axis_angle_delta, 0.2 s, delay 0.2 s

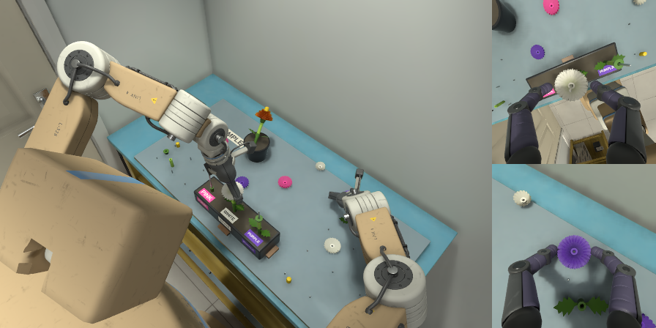R 650 -122 28, 59 26 -77, 40 -92 0, 53, tips 0 -35 147, 0 35 147. L 392 96 173, 16 -7 -98, -44 -90 0, 61, tips 0 35 146, 0 -43 147. Base. Camera 26 -281 917, 47 42 -78, 63 -78 -4

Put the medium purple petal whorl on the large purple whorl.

right position: 0.0 0.0 0.7; gripper: 3.6; thumb: 0.0 0.7 -0.2; index: 0.0 -1.0 -0.2
left position: 4.1 2.7 1.7; rotation: 0.00 0.00 1.00 10.4; gripper: 7.7; thumb: 0.0 1.3 0.0; index: 0.0 -0.3 0.0
base: 0.0 0.0 0.0
